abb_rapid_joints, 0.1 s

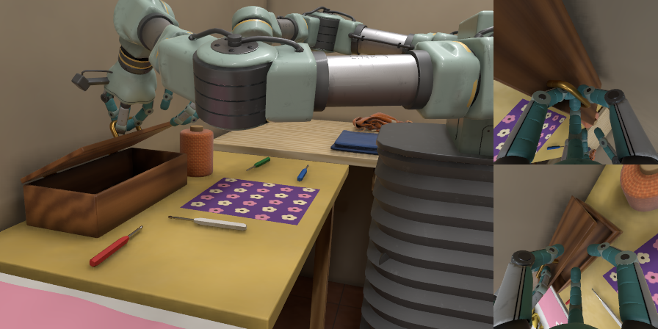R joints 101 17 -95 94 -144 85 57, 647 -3 172, 66 13 -74, -75 0 -66, 42, tips 0 -29 147, 25 14 146, -25 14 146. L joints 85 28 -68 74 -127 84 13, 702 114 162, 45 -38 -81, 87 -1 49, 2, tips 0 12 145, 5 -4 143, -7 -5 144. Torso joints 270. Base. Camera 194 874 316, 31 -92 -25, -95 -32 3
T_ROB_R: MoveAbsJ [100.6,17.5,-95.2,94.3,-144.4,84.5,56.5], vmax, fine, tool0;
T_ROB_R: g_MoveTo 42.1;
T_ROB_R: Set_thumb [0.0,-29.2,146.6];
T_ROB_R: Set_index [25.1,14.4,146.1];
T_ROB_R: Set_middle [-25.1,14.4,146.1];
T_ROB_L: MoveAbsJ [85.0,28.2,-68.0,74.0,-126.8,84.3,12.7], vmax, fine, tool0;
T_ROB_L: g_MoveTo 1.7;
T_ROB_L: Set_thumb [0.0,11.9,145.5];
T_ROB_L: Set_index [4.5,-3.5,142.8];
T_ROB_L: Set_middle [-7.1,-5.4,144.2];
Set_torso [269.9];
Set_base [0.0,0.0,0.0];

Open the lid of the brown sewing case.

T_ROB_R: MoveAbsJ [98.3,16.3,-95.1,88.8,-144.1,81.3,54.2], vmax, fine, tool0;
T_ROB_R: g_MoveTo 42.3;
T_ROB_R: Set_thumb [0.0,-29.1,146.6];
T_ROB_R: Set_index [25.5,14.6,146.1];
T_ROB_R: Set_middle [-25.5,14.6,146.1];
T_ROB_L: MoveAbsJ [86.2,27.2,-68.0,71.1,-125.9,84.5,10.7], vmax, fine, tool0;
T_ROB_L: g_MoveTo 0.0;
T_ROB_L: Set_thumb [0.0,6.2,142.2];
T_ROB_L: Set_index [3.0,-0.5,141.8];
T_ROB_L: Set_middle [-1.6,-0.8,141.0];
Set_base [0.1,0.1,0.0];
